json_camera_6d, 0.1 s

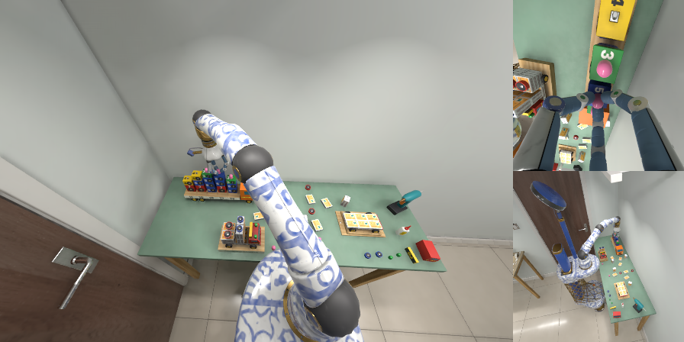R -177 -3 790, 6 71 70, 39 -66 64, 12, tips 0 -15 145, 12 6 145, -12 6 145. Base. Camera 800, 0 -66 -75
{"arm": {"position": [-0.177, -0.003, 0.790], "rotation": [-0.919, -0.236, 0.316, 0.390, -0.659, 0.643], "gripper": 0.012, "thumb": [0.000, -0.015, 0.145], "index": [0.012, 0.006, 0.145], "middle": [-0.012, 0.006, 0.145]}, "base": [0.000, 0.000, 0.000]}

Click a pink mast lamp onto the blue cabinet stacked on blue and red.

{"arm": {"position": [-0.177, 0.000, 0.793], "rotation": [-0.919, -0.235, 0.317, 0.390, -0.658, 0.644], "gripper": 0.000, "thumb": [0.001, -0.001, 0.138], "index": [-0.004, -0.004, 0.136], "middle": [0.005, -0.004, 0.134]}, "base": [0.000, 0.000, 0.000]}
